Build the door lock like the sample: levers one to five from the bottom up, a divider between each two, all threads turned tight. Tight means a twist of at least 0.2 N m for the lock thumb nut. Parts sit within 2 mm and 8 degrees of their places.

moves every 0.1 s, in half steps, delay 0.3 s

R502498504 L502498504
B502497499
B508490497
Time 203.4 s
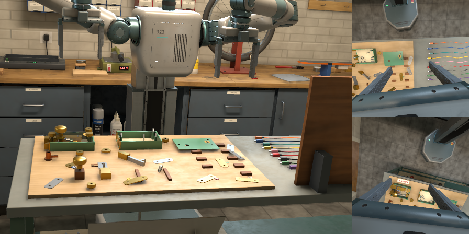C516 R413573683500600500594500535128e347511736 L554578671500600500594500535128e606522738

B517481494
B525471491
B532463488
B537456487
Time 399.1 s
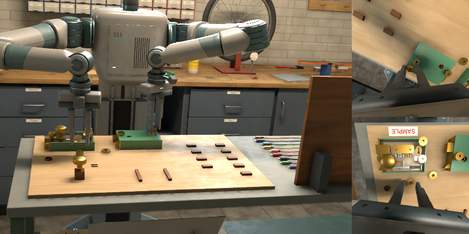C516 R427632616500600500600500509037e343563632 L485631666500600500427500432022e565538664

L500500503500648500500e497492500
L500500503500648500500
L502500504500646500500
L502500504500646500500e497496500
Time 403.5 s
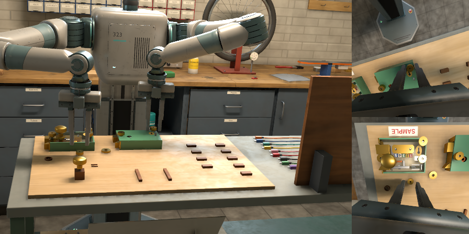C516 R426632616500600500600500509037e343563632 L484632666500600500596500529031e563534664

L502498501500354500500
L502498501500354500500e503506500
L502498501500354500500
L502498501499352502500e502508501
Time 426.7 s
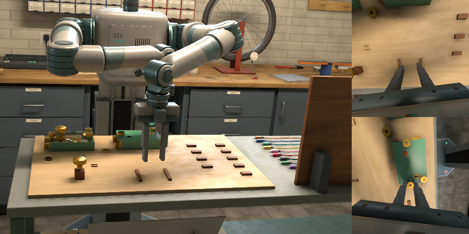C516 R489628654500600500503500600024e411562621 L488631589500600500594500534043e541540653

R496510502
R497512503499500502500
R499512502
R499512502
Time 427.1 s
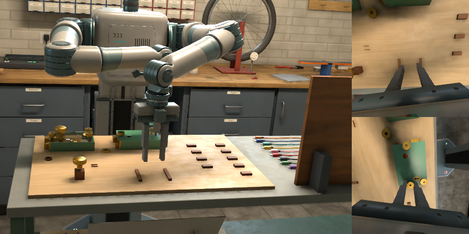C516 R487629654500600500503500600024e410563621 L488631589500600500594500534043e541540653

R499510502
hold
hold
hold
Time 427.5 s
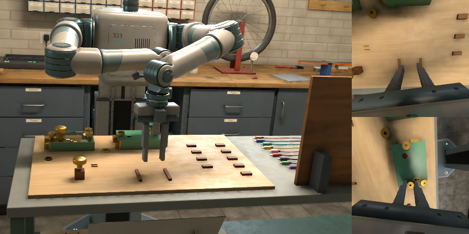C516 R487631654499600500503500600024e410564621 L488631589500600500594500534043e541540653

R499504502500522500500
R500504503500546500500
R500502503500584500500
R500502503500612500500
R500502503500630500500
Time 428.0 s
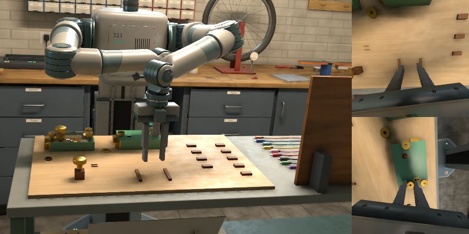C516 R487631654500600500508500600024e410564621 L488631589500600500594500534043e541540653

R500502503498640499500
R500502503498642499500
R500502503498644499500
R502502504500644500500
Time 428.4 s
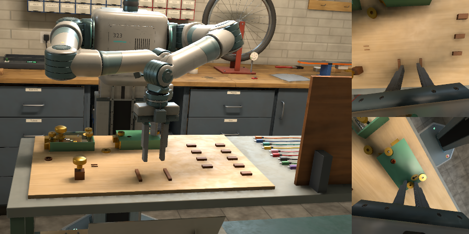C516 R487631654499600500562501579024e410566621 L488631589500600500594500534043e541540653

R502502504500644500500
R502502504500644500500
R502502504498644499500
R502502504498644499500
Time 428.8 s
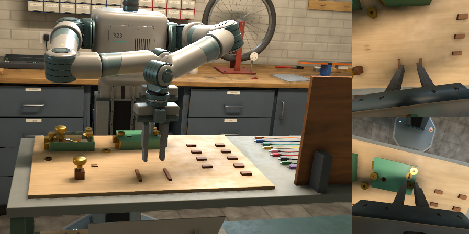C516 R487631654499600500599501512024e410569621 L488631589500600500594500534043e541540653

R503502503498644499500
R503502503500642497500
R503502503500642497500
R503502503498644499500
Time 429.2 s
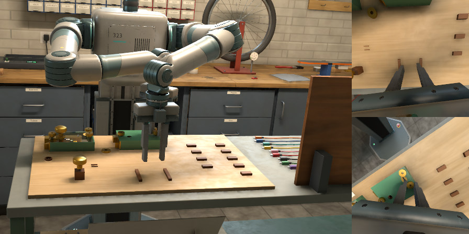C516 R487631654499600500579500438024e411571622 L488631589500600500594500534043e541540653

R503502503498644499500e496496499
R503502503498644499500e498486499
R503502503498644499500
R503502503498644499500
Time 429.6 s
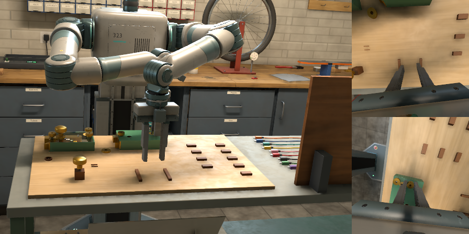C516 R487631654499600500512500401024e411574622 L488630589500600500594500534043e541540653

R503502503498644499500
R503502503498644499500
R503502503498644499500e500500500
R502502501498644499500e497488497
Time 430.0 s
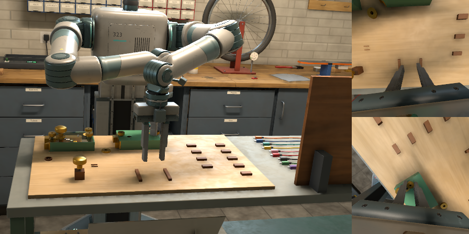C516 R487631654499600500438500421024e410573622 L488631589500600500594500534043e541540653

R502502501498644499500
R502502501500644500500
R502502501500640500500e500512503
R502502501500622500500
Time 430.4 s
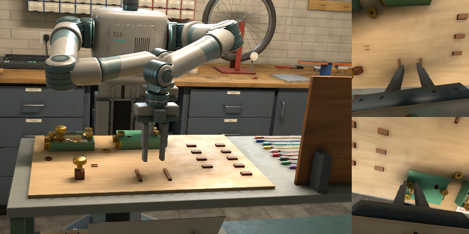C516 R487631654500600500401500488024e410573622 L488631589500600500594500534043e541540653

R502502501500598500500
R502502501500562500500
hold
hold
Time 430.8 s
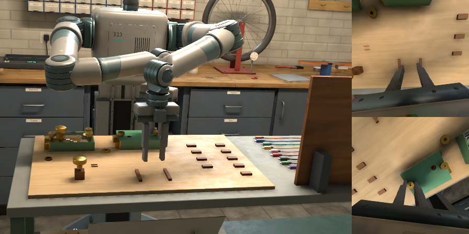C516 R487631654500600500418500557024e410574622 L488630589500600500594500534043e541540653

hold
hold
hold
R500498503
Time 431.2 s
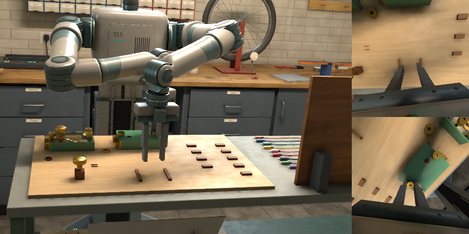C516 R487631654500600500431500572024e410575622 L488631589500600500594500534043e541540653

hold
hold
hold
hold
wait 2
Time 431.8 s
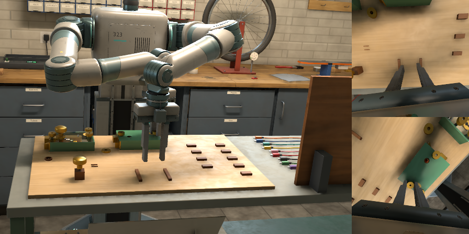C516 R487631654500600500431500573024e410575622 L488631589500600500594500534043e541540653

hold
R500500503500478500510
R502502501500452500507
R502502501500414500500
R500500500500386500500
R499500502500366500500
R499500502500358500500
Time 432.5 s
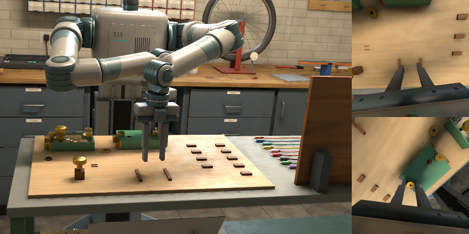C516 R488632654500600500418500557031e410574622 L488631589500600500594500534043e541540653

R499498502500354500500
R500498503500354500500
R500498503500354500500
R500500503500354500500
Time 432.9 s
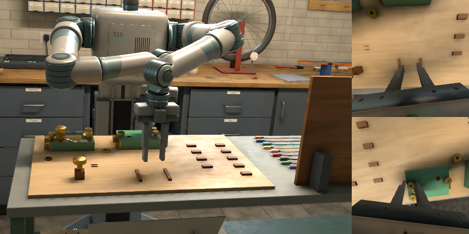C516 R487632654499600500401499485031e410571622 L488631589500600500594500534043e541540653

R499498502500354500500
R499498502501354498500
R499498502501354498500
R500498503500352500500
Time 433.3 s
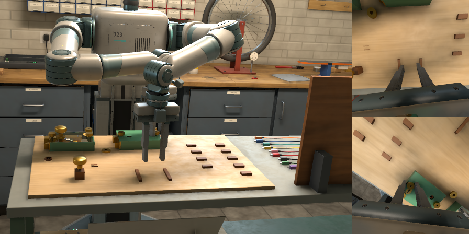C516 R488632654499600500451499413031e411569621 L488631589500600500594500534043e541540653

R500498503500352500500
R500498503500352500500
R500498503500354500500
R499498502500354500500
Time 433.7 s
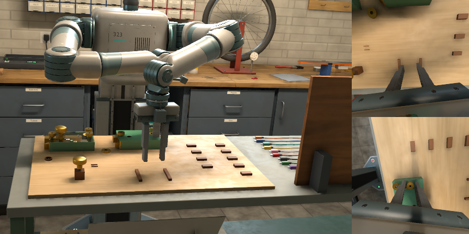C516 R488632654500600500520500402031e410566621 L488631589500600500594500534043e541540653

R499498502500354500500
R499498502502354501500
R499498502500354500500
R499498502500354500500e498482499
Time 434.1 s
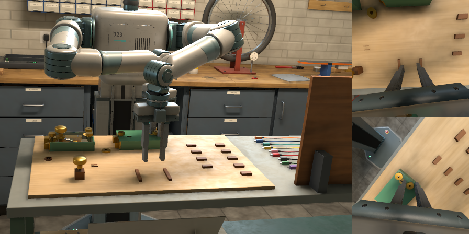C516 R488632654500600500585500447031e410564621 L488631589500600500594500534043e541540653

R499498502500352500500
R499498502499352502500
R500500503500352500500
R500498503500354500500
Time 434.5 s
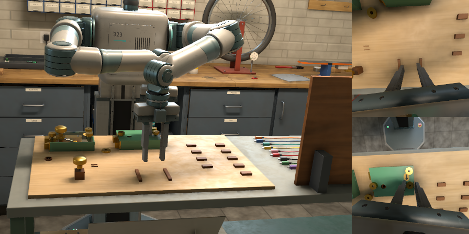C516 R487632654500600500597500525031e410561621 L488631589500600500594500534043e541540653

R499498502500354500500
R499498502500358500500
R499498502500376500500
R500498503500406500483
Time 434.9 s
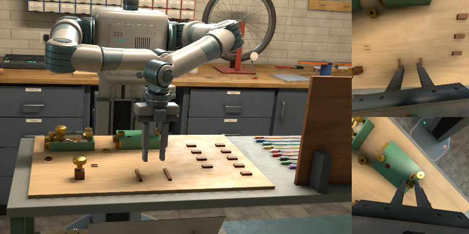C516 R488632654500600500540500592031e410559621 L488631589500600500594500534043e541540653

R500498503500460500500
R499500502500516500500
R499500502500572500500
R499500502500612500500
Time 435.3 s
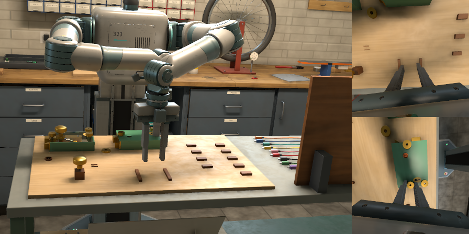C516 R488632654500600500494500600024e411559620 L488631589500600500594500534043e541540653

R500500503500634500500
R499500504500644500500
R499500504500646500500e502510501
R499500504500648500500
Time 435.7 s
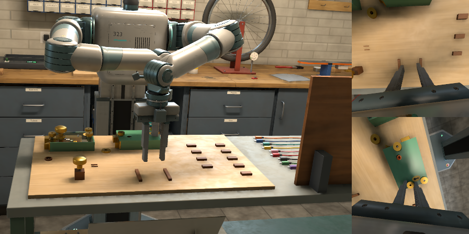C516 R487632654500600500542500591024e410560621 L488631589500600500594500534043e541540653

R501500506500648500500
R501500506500648500500
R501500506500646500500
R501500506500646500500
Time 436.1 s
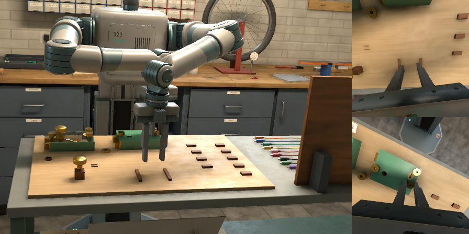C516 R487632654500600500595500532024e410561621 L488631589500600500594500534043e541540653

R503500505500646500500
R503500505500648500500
R503500505500648500500
R503500505500648500500
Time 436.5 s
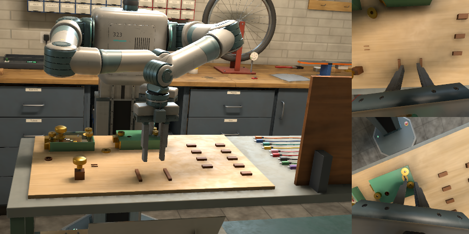C516 R487632654500600500589500454024e410563621 L488631589500600500594500534043e541540653

R505500504498648499500
R505500504498648499500e497512500
R505500504500648497500
R506500502500648497500
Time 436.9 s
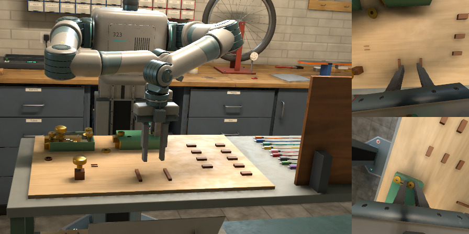C516 R487632654499600500527500404024e410566621 L488631589500600500594500534043e541540653

R506500502498648499500
R504500501498648499500
R504500501498648499500
R504500501498648499500
